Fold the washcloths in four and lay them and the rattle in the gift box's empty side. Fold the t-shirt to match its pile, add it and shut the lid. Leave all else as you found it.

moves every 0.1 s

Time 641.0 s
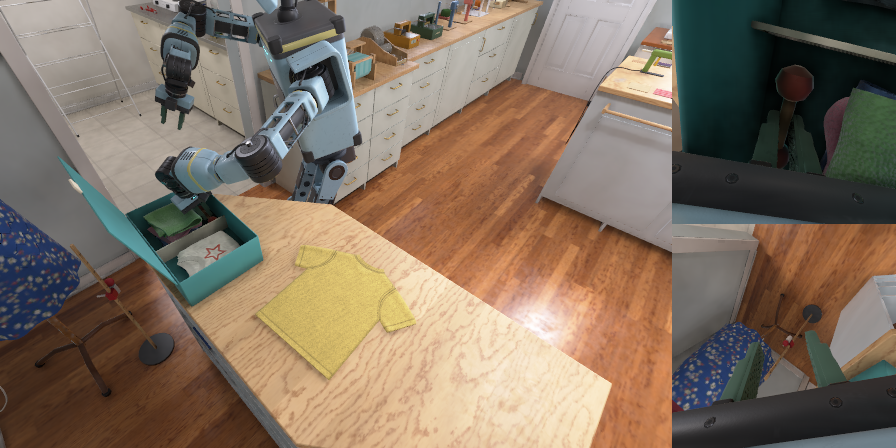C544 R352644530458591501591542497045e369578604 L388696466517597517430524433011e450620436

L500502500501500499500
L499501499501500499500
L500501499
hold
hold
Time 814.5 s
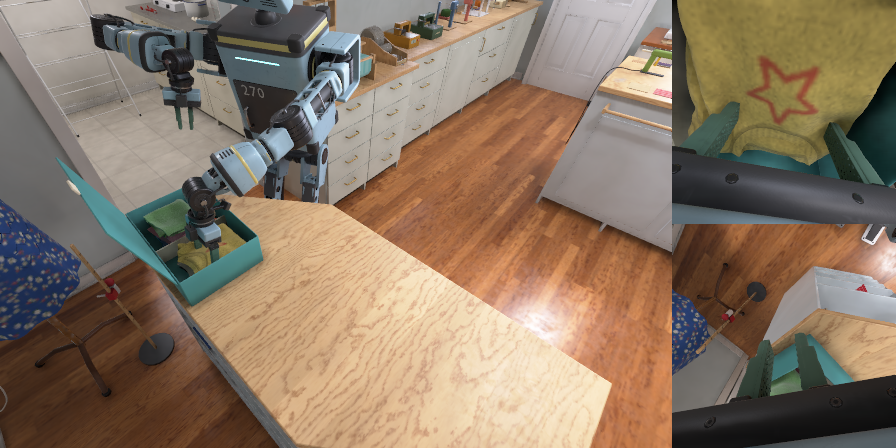C544 R370642518485598485596518523024e311579563 L403687412486598487570500428090e470613465

R500500500
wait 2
L500501500
L500501500500500499500
L498501501500501499500
L497501503
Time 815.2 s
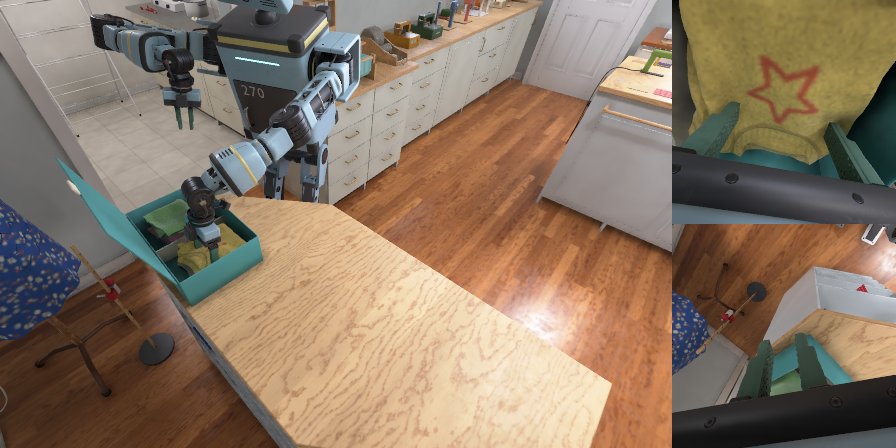C544 R370642518485598486596518523024e311579563 L402687413486598487569500428090e469613465

L496501504499502500500
L496501504499503500500
L496501504
L495501504500502499500
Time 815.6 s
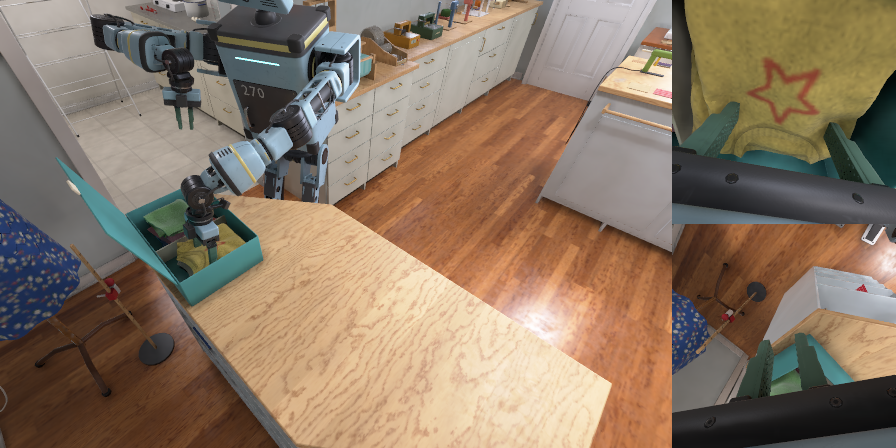C544 R370642518485598485596518523024e311579563 L401687414486598487567499426090e469612465

L495501504500502499500
L495501504500502500500e496497502
L496501504500502500500
L497501503
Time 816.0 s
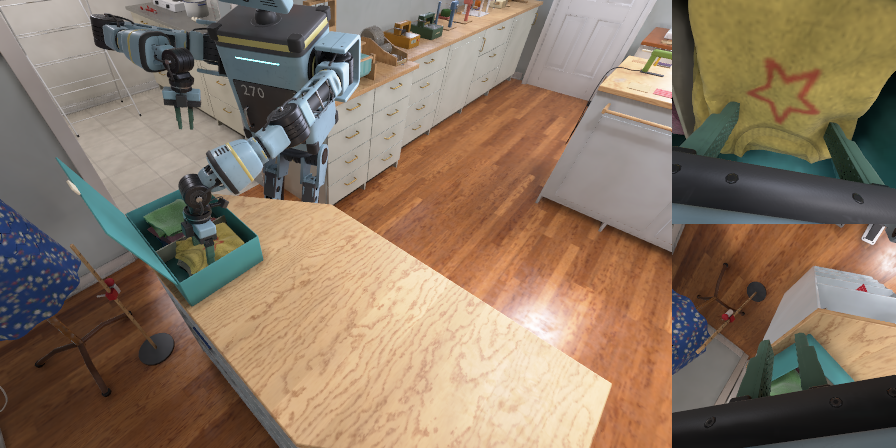C544 R370642518485598485596518523024e311579564 L400687415486598487565499424090e468612466

L498502502500501500500
hold
hold
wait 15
L499494500
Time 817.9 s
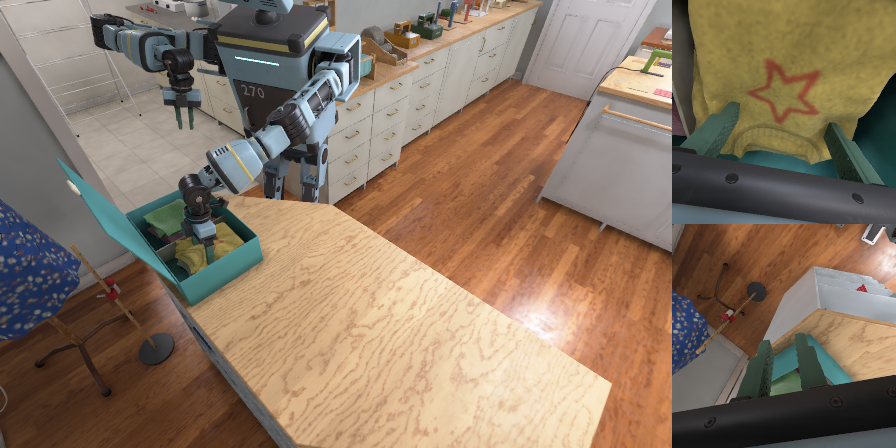C544 R370642518485598485596518523024e311579564 L399687416486598487565499424090e468612466

L499486500
L500477500
L500471501499499501500
L499468503497499503500
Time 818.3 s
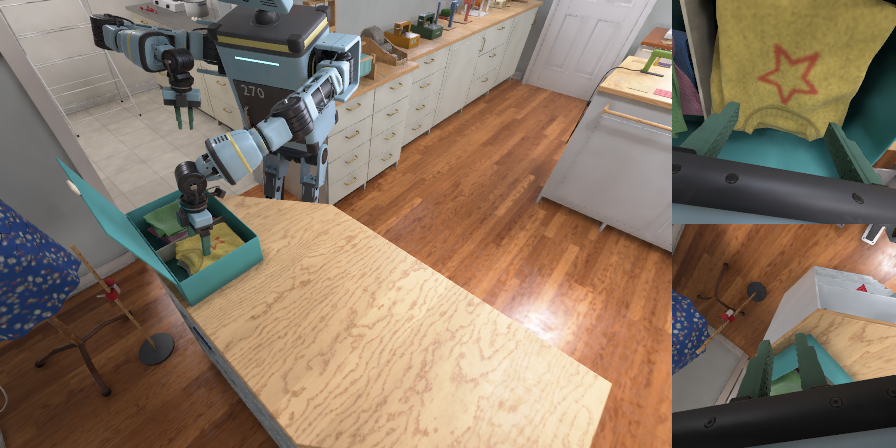C544 R369642518485598485596518523024e311579564 L399676416485598485565498424090e471606464

L499468504496498505500
L499468504495497506500e521473493
L498469504495498506500e518474496
L498476503497498505500e513482498
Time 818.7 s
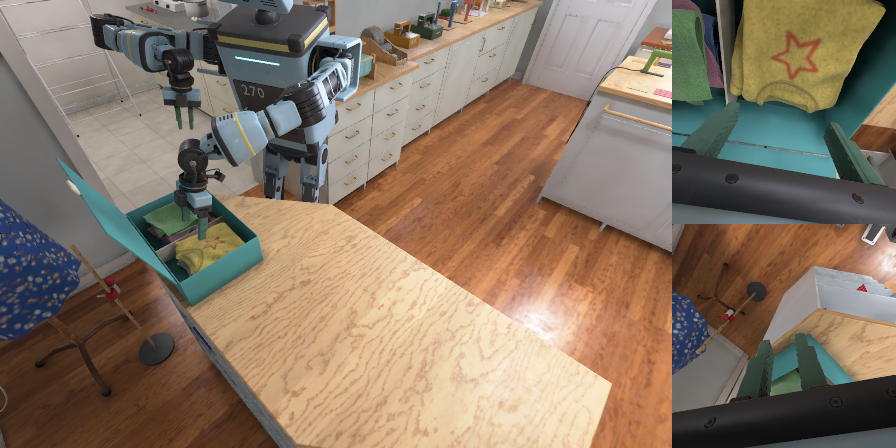C544 R370642518485598485596518523024e311579564 L399662418477595478568499426090e480594461

L499483502498499503500
L500492502499500501500
hold
hold
hold
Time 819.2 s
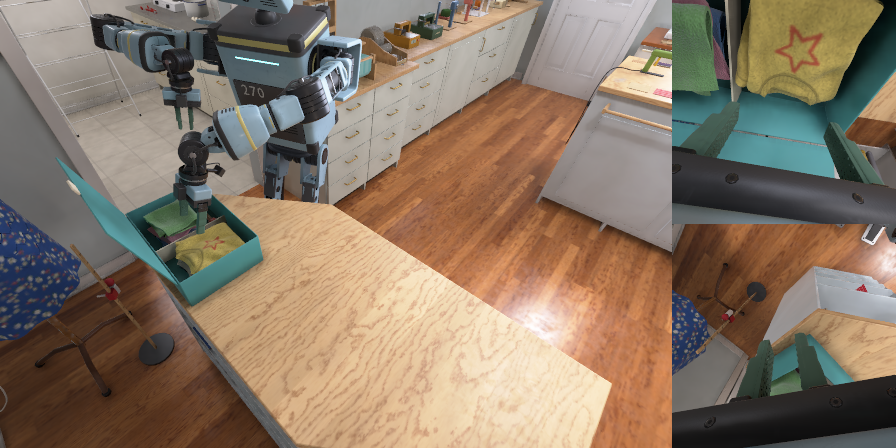C544 R369642518485598486596518523024e311579564 L399659419476594476568499427090e482591461

L496494499498500503493
L493487498495499506500
L490479498491499509493
L487474498489500510500
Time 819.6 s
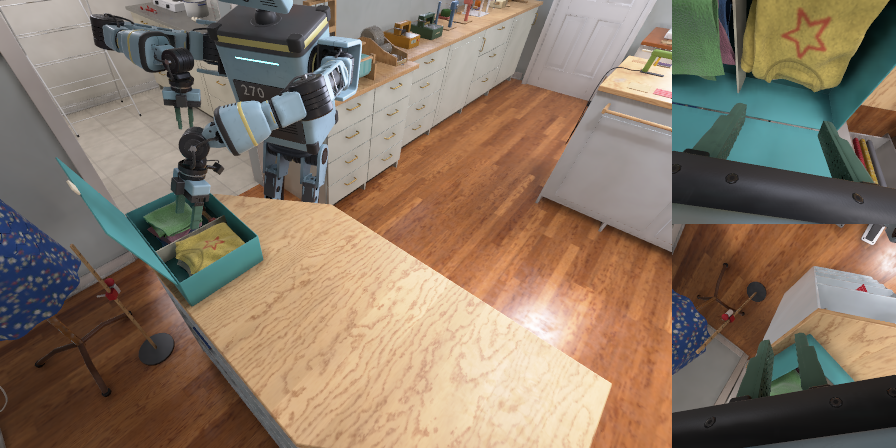C544 R369642518485598485596518523024e311579564 L396654418468590469569500428076e485588460

L485471497489500511494
L485471498489500512500e508484501
L485471498488500512500
L486471497488499512500
